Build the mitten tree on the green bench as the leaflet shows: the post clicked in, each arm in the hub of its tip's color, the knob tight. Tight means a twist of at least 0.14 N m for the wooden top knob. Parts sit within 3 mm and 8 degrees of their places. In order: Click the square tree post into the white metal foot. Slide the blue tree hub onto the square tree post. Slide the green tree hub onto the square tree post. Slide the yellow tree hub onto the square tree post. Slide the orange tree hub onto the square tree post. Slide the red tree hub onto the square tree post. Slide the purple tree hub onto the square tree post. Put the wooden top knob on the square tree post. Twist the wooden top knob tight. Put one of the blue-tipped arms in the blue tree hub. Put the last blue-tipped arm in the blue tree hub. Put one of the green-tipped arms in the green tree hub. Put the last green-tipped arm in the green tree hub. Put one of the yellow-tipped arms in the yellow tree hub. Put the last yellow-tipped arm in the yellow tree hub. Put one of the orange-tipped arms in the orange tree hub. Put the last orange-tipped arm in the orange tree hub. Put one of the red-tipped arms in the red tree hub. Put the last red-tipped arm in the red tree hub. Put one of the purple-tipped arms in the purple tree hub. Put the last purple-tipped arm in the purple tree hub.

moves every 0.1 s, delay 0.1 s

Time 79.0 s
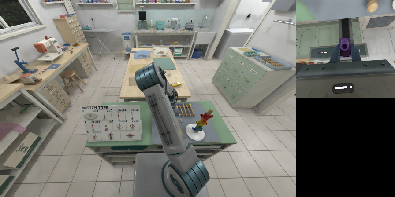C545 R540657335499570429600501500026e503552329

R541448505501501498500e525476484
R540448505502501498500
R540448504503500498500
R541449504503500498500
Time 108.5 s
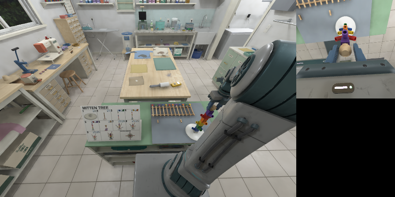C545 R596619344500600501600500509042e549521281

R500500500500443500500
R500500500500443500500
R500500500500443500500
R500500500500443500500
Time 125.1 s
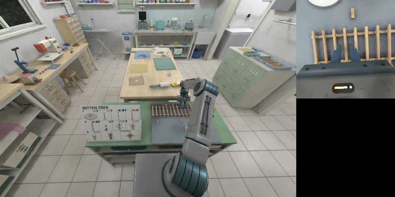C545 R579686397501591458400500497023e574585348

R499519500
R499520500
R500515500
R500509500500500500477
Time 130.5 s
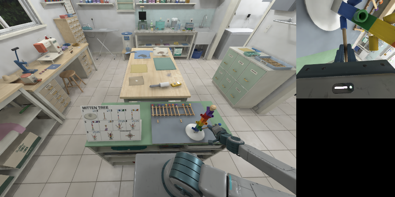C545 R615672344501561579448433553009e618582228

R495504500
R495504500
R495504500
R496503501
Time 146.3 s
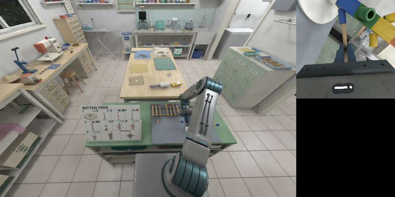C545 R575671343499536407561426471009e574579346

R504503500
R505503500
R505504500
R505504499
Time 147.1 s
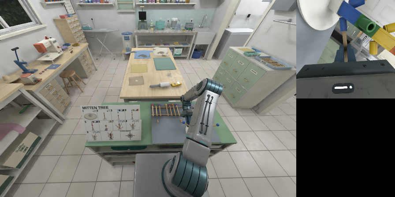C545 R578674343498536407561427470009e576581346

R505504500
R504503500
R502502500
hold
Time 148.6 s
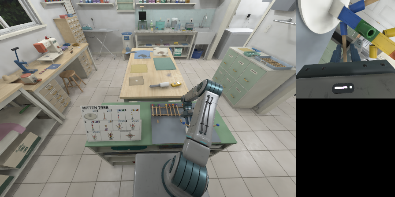C545 R580675343498536407561426470024e577583346

R501495516501501499500
R501494522503502495500
R502495524506505489500
R502499523511511481500
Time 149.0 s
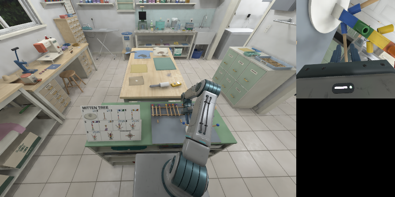C545 R580673350498539408557425467024e576584347

R502504521516516474500
R504507519518520469500
R505509518518524468500
R506509520518527469500
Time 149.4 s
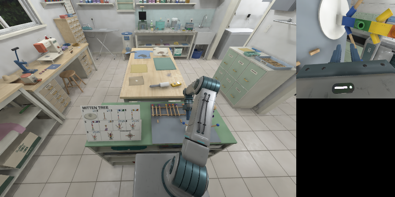C545 R582676360495563422506423437024e571576346

R508509522516529471500
R510509527513532472500
R513508533511533472500
R516507538509534473500
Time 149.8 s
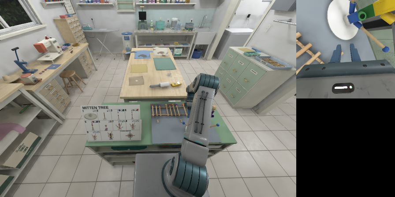C545 R586679371494579439446446435024e567574346

R517506541508535474500
R518506542507536474500
R517505540507534475500
R515505535508531478500
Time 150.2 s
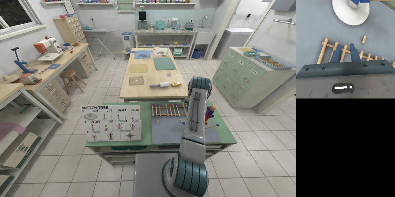C545 R593682389497587450406480471024e564583351

R512506527507525483500
R508508517505516489500
R504509509503509494500
hold
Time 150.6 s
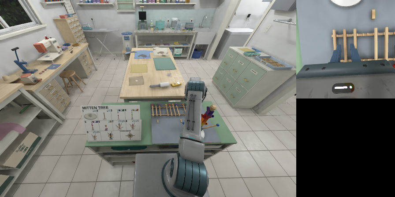C545 R597685397501590457400499497024e563589353

hold
hold
R500507500
R500514500
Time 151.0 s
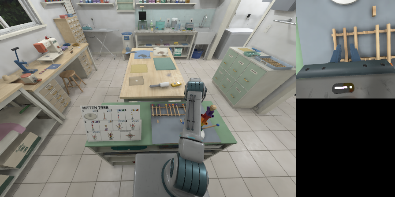C545 R597686398501591458400500498024e563590354

R500519500
R500519500
R500516500
R500509501500501499476
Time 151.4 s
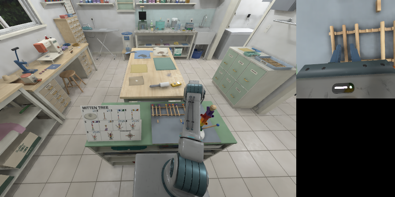C545 R597693397501591457400499497024e564594354

hold
R500501500500500500500
hold
R500500500
R500494500
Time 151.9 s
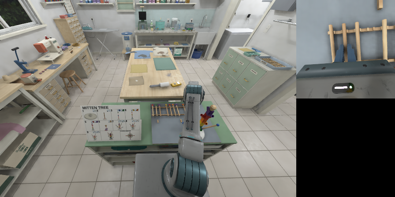C545 R597694398501590457400500498009e564596355

R500485500
R500477499501500501500
R500473497502499504500
R499470489507497514500
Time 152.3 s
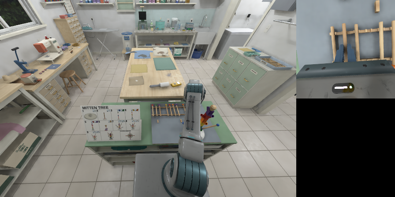C545 R597689398500591458400499498009e564591354

R499468480512494524500
R499466470518491533500
R499466464522490538500
R499463460525490539500
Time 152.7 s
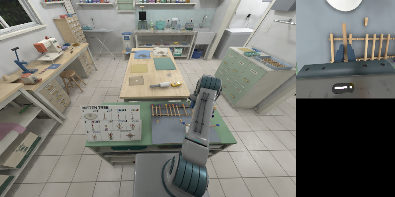C545 R596674388469592475408465484009e582569336

R500462459526490538500
R500468463524492533500
R501478468520494527500e535501462
R500490477513497517500
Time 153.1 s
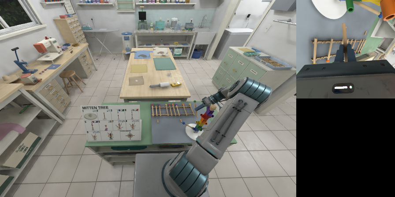C545 R596660373429571498437436455009e600564316

R499499485506498509500
R499503492502499503500
hold
R500500499
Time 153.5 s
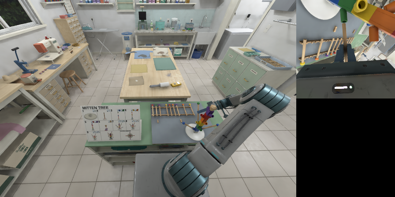C545 R596659367421562502446434448009e603565312

hold
hold
R500499499
R500498498
R500499497
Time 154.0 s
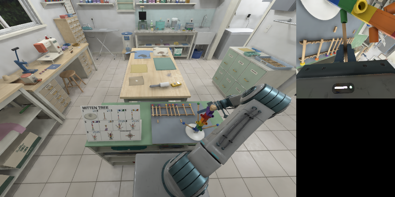C545 R596659366422562502446434448009e603564312

R500501496
R500502496
R500503497
R500503496
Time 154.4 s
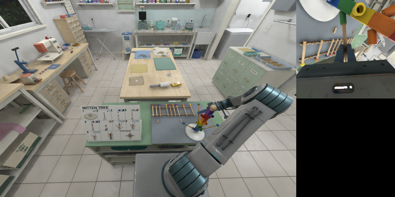C545 R596659365422562503446434448009e603564311

R499504494
R499504495
R499504495
R500503495
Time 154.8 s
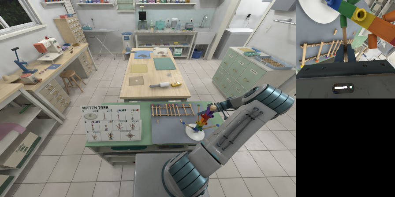C545 R596661364422562503446434448009e604564311

R500503495
R500504495
R499504495
R499503495
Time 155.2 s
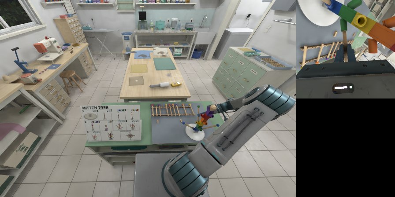C545 R596663361422562503446434448009e604564310

R500503496
hold
hold
R500501498
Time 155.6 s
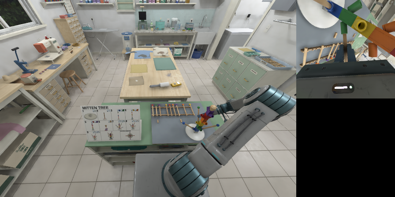C545 R596663360421562503446434448009e605564310

R500502497
hold
R500500500500500500500
hold
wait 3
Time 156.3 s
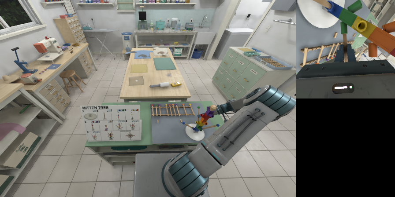C545 R596663360421562503446434448009e605564309

hold
R500500500500500500515
hold
hold
hold
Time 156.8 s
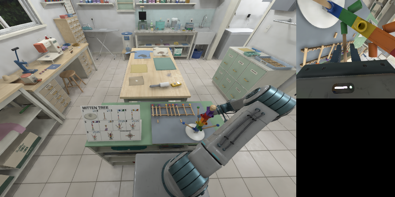C545 R596663360421562503446434448024e605564310

R501498500
R507494499
R515488500
R521481505499500498500
R524475515498501494500
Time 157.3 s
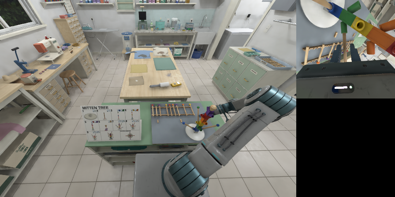C545 R599661360421562503446434448024e605564309

R522470531497503488500
R515471543495505483500
R499481549493507480500
R483495546492508480500
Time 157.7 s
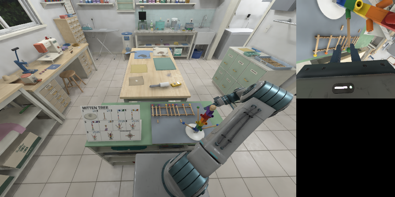C545 R608648375435576503431443455024e596559316

R465510538491508480500
R453521528490509482500
R446527520490508484500
R445529514490507486500
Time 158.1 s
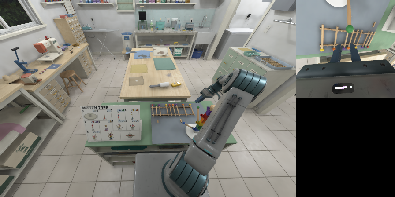C545 R595652388455589498415457469024e583555324

R444529510490506487500
R442528508491506488500
R441526507491505488500
R441524506490504489500
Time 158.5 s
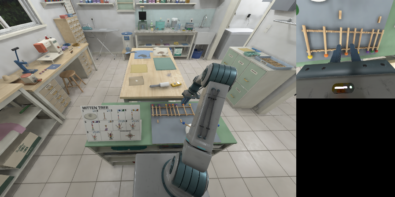C545 R571665393473595488406471483024e565554334

R440523505489504489500
R439522504489504489500
R438521503489503489500
R440520503489502490500
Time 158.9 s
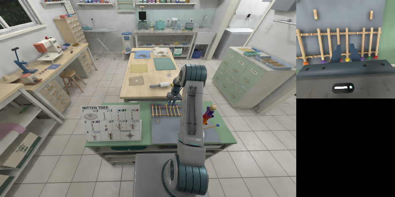C545 R546675395487596474401485493024e545561344

R445519503490502491500
R455517502492502493500
R470513501494501495500
R484509500
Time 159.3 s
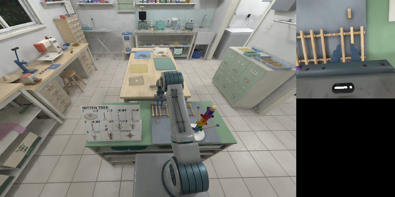C545 R521683396500592460400498497024e525575351

R494505500499500499500
R498502500
hold
hold
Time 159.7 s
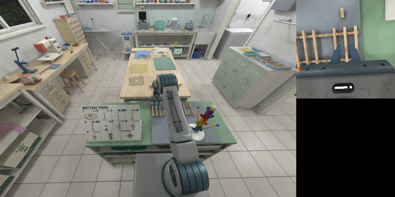C545 R519685396501591458400500497024e523577352

R500506500
R500513499
R500519499
R501520500
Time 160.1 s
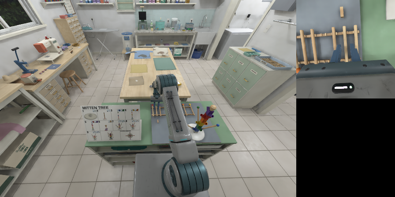C545 R518688396501591458400500497024e523578353

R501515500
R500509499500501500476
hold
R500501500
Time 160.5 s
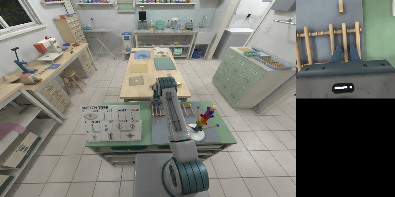C545 R519694395501591458400500498010e523583354

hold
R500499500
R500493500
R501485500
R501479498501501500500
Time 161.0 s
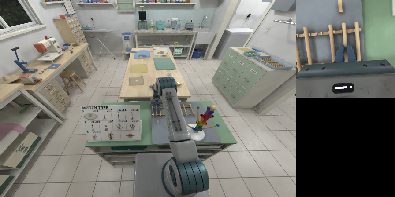C545 R519694395501591458400500498009e523582354

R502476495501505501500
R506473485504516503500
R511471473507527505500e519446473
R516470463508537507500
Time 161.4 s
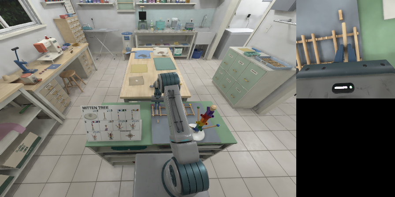C545 R520684392495592461400498509010e526571350

R517470460506542510500
R519469460502544513500
R519465460498544515500
R520458461494543516500
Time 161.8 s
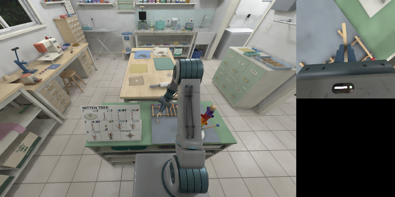C545 R528669374462591483429482568009e544544329

R520452464491540517500
R521447467488537517500
R521445469485534517500
R522445468483532516500
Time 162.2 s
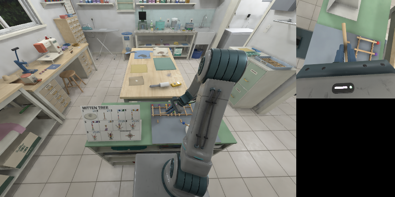C545 R535652361440580500476482595009e551533314

R523447466482531515500
R526452461480532514500
R528460457477533514500
R530473454474534514500
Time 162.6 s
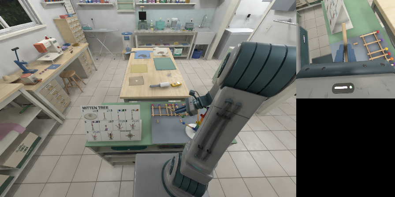C545 R547628344427566516531512594009e551523289

R533486453472534514500
R535500457471532515500
R536511463469530516500
R537522471467528517500
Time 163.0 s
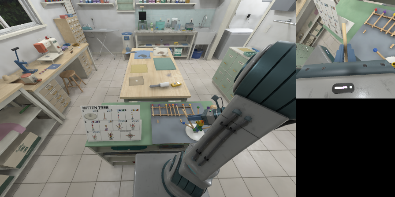C545 R559623328424560527561548563009e553522284

R538529478465526518500
R538535485464524519500
R538539491463522518500
R538543496462520518500
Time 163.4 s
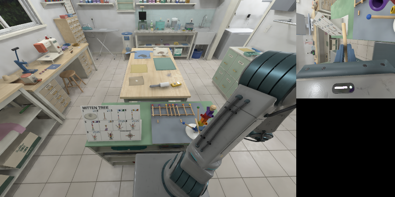C545 R574634318421553530557582505009e570531298

R536544500463518517500
R530541505468515515500
R523535508475511511500
R514524507485506506500
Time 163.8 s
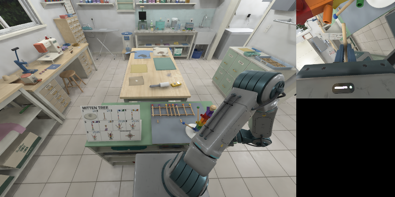C545 R589652318415547525529581449009e589553316

R507513506494503502500
R502505504
hold
R500500500500500500500
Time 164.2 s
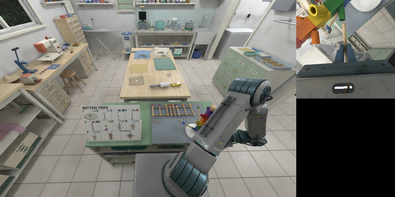C545 R593659320414545524521574436009e593561321

hold
R500500500500499501500
R501500502499497502500
R502499503498494504500
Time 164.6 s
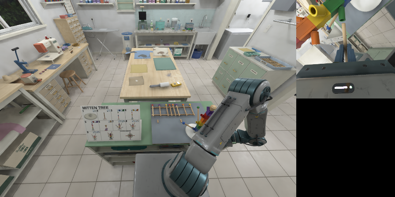C545 R593659321413544522521574436009e594562322

R502499503497493506500
R502500503497493507500
R502500503498493506500
R501501504499496504500
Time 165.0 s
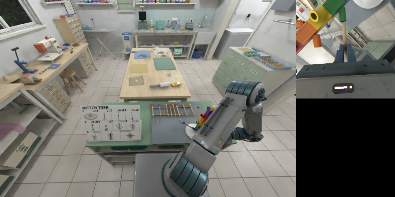C545 R594659322408537511522574436009e595567324

R500502504
R500503504
R500503503
R500503504
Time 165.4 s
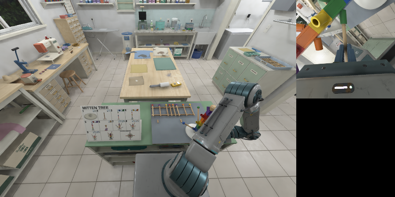C545 R594660323407535510521574436009e596569325

R500503504
R500504504
R500504504
R501504505
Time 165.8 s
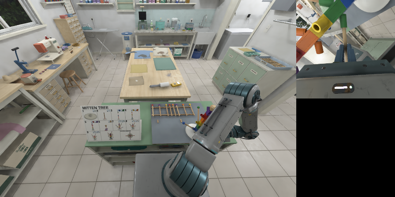C545 R594661325407535510521574436009e596570326

R501504505
R500504504500499500500
R500503504
R500503504
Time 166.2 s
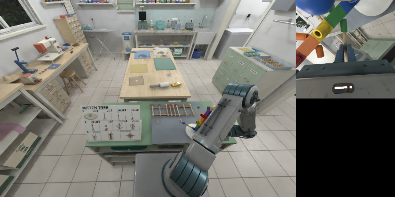C545 R594663327407535509522574436009e596572327

R500503504
hold
hold
R500500500500500500500
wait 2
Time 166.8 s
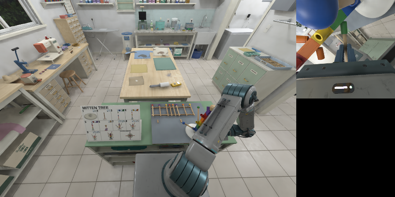C545 R594663328407535509522574436009e596573328

hold
R500500500500500500515
hold
hold
hold
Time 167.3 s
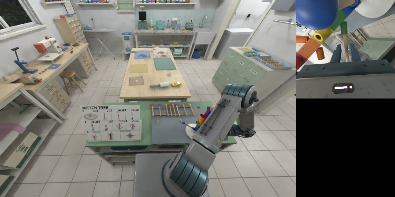C545 R594663328407535509522574436024e596573328

R501499500
R507497499
R514494498500500499500e508495489
R520490499503499497500e510489482
R525485503507496493500e504486485
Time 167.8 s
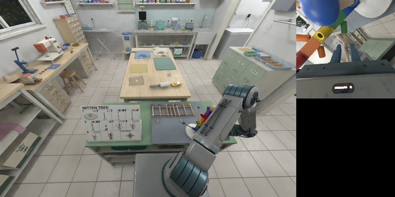C545 R598662327407536509522574436024e599571323

R527481514514489486500e492480492
R528478527520482479500e483473496
R525477534523475476500
R522478536523471476500
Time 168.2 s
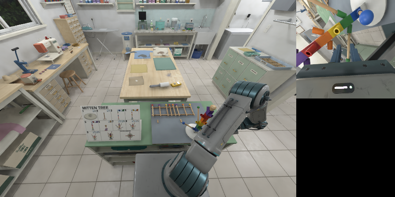C545 R609655333414552504545578456024e595564321

R517479537522467477500
R514480537520464479500
R508481537517462483500
R502483537514460486500
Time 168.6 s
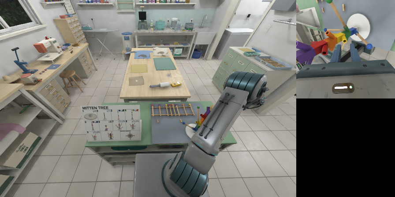C545 R617646349438578490577562510024e585555322

R493485535511458489500
R484488534509457492500
R473494532507456497500
R465500530506455501500
